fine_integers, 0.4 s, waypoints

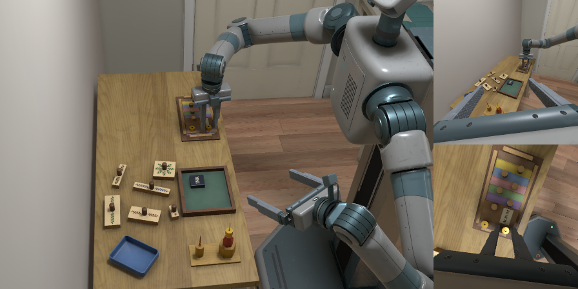R 491 -218 42, 0 0 -100, -98 -18 0, 33. L 409 339 328, 45 -79 -40, -85 -52 5, 128. Base. Camera 719 1203 1319, -13 -71 -69, -99 13 6
49132,-21762,4246,24109,-20108,10,3339,40915,33929,32751,19659,-10655,12416,12800,0,0,0

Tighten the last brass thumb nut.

46704,-20655,11273,24139,-20094,20,3338,40918,33933,32749,19662,-10663,12425,12800,3,4,0
